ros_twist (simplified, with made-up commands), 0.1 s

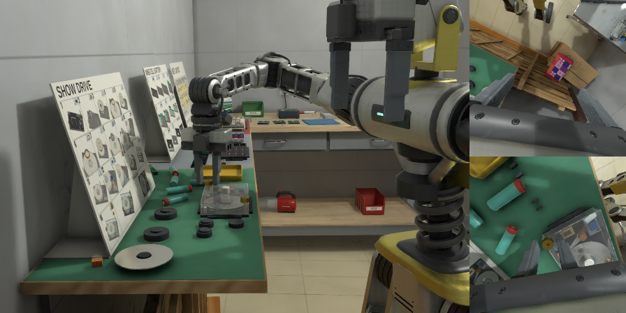R 383 -313 1054, 0 0 -100, -83 56 0, 30. L 310 240 1284, 0 0 -100, 0 100 0, 110. Base. Camera 608 734 1348, -26 -94 -22, -96 27 -2

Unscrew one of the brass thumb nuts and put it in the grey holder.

right_twist: {linear: {x: 0.000, y: 0.000, z: 0.000}, angular: {x: 0.00, y: 0.00, z: 0.00}}
right_gripper: {position: 0.007}
left_twist: {linear: {x: 0.000, y: 0.000, z: 0.000}, angular: {x: 0.00, y: 0.00, z: 0.00}}
left_gripper: {position: 0.110}
cmd_vel: {linear: {x: 0.000, y: 0.000}, angular: {z: 0.00}}
